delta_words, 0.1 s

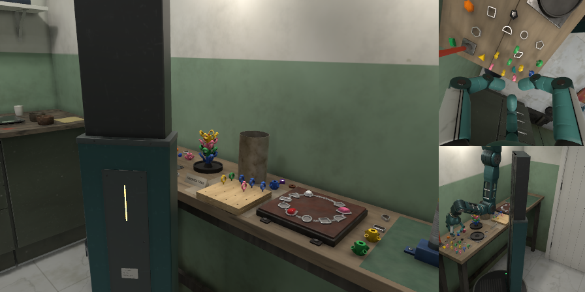R -352 266 1282, 0 100 0, -69 0 -73, 25, tips 0 -21 136, 18 10 137, -18 11 136. Base. Camera 1254, 1 27 96, 100 -3 0

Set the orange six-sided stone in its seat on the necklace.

R up 1 near 2 tipaway 0 close 1t500500500i499499500m500500500 B500500500
